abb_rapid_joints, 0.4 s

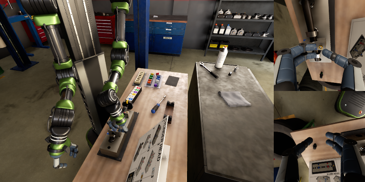R joints 24 -3 99 -27 -66 -135, 442 -432 942, 0 1 -100, -43 90 1, 35, tips 0 -27 146, 12 25 147, -12 25 147. L joints -48 23 64 -27 -76 -110, 457 -161 928, -18 -5 -98, 94 29 -19, 13, tips 0 15 129, 12 -16 131, -12 -14 130. Torso joints 804. Base. Camera 907 -402 1599, -59 52 -62, 68 73 -2
T_ROB_R: MoveAbsJ [24.1,-3.2,99.1,-27.0,-66.1,-134.7], vmax, fine, tool0;
T_ROB_R: g_MoveTo 34.5;
T_ROB_R: Set_thumb [0.0,-26.6,145.6];
T_ROB_R: Set_index [11.5,25.1,146.7];
T_ROB_R: Set_middle [-11.5,25.0,146.7];
T_ROB_L: MoveAbsJ [-48.2,23.0,64.1,-27.4,-75.6,-110.4], vmax, fine, tool0;
T_ROB_L: g_MoveTo 12.9;
T_ROB_L: Set_thumb [0.0,15.4,129.4];
T_ROB_L: Set_index [11.5,-15.6,130.9];
T_ROB_L: Set_middle [-11.5,-13.7,130.3];
Set_torso [803.9];
Set_base [0.0,0.0,0.0];

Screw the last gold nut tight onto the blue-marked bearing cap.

T_ROB_R: MoveAbsJ [24.0,-3.3,99.1,-27.1,-66.1,-134.7], vmax, fine, tool0;
T_ROB_R: g_MoveTo 34.8;
T_ROB_R: Set_thumb [0.0,-27.1,145.8];
T_ROB_R: Set_index [11.5,25.2,146.6];
T_ROB_R: Set_middle [-11.5,25.1,146.6];
T_ROB_L: MoveAbsJ [-47.5,29.0,54.7,-25.4,-99.2,-58.8], vmax, fine, tool0;
T_ROB_L: g_MoveTo 13.5;
T_ROB_L: Set_thumb [0.0,15.3,129.6];
T_ROB_L: Set_index [11.5,-14.8,130.2];
T_ROB_L: Set_middle [-11.5,-14.2,130.6];
Set_base [0.1,-0.2,0.0];
